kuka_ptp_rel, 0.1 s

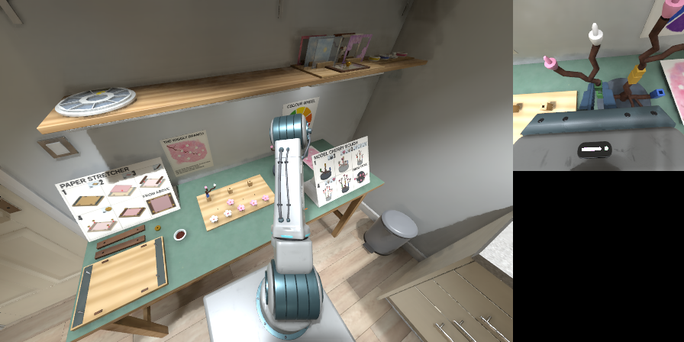R joints 24 51 -20 90 -82 -40 -117, 680 -331 177, 74 5 -67, 6 -100 -1, 14. Torso joints 595. Camera -1 116 811, 66 -29 -69, -41 -91 0

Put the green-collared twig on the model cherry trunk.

PTP_REL {A1 0.07, A2 0.27, A3 0.12, A4 0.03, A5 0.41, A6 0.02, A7 -0.49}
GRIP(0.0)
